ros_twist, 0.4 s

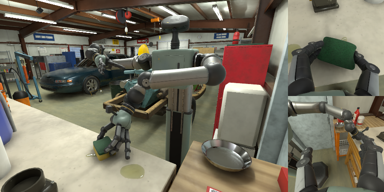R 461 -223 272, 12 93 -35, 99 -12 4, 126, tips 0 -75 145, 23 74 147, 0 74 147, -23 74 147. L 772 7 22, 73 -12 -68, -20 -98 -5, 78, tips 0 52 145, 23 -39 146, 0 -44 147, -23 -100 131. Camera 1080 379 355, -81 -51 -29, -53 85 -2

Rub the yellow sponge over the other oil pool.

right_twist: {linear: {x: 0.000, y: 0.000, z: 0.000}, angular: {x: 0.00, y: 0.00, z: 0.00}}
right_gripper: {position: 0.126}
right_thumb: {thumb_x: 0.000, thumb_y: 0.000, thumb_z: 0.000}
right_index: {index_x: 0.000, index_y: 0.000, index_z: 0.000}
right_middle: {middle_x: 0.000, middle_y: 0.000, middle_z: 0.000}
right_ring: {ring_x: 0.000, ring_y: 0.000, ring_z: 0.000}
left_twist: {linear: {x: 0.037, y: -0.019, z: 0.000}, angular: {x: 0.00, y: 0.00, z: 0.00}}
left_gripper: {position: 0.063}
left_thumb: {thumb_x: 0.000, thumb_y: 0.000, thumb_z: 0.000}
left_index: {index_x: 0.000, index_y: 0.000, index_z: 0.000}
left_middle: {middle_x: 0.000, middle_y: 0.000, middle_z: 0.000}
left_ring: {ring_x: 0.000, ring_y: 0.000, ring_z: 0.000}
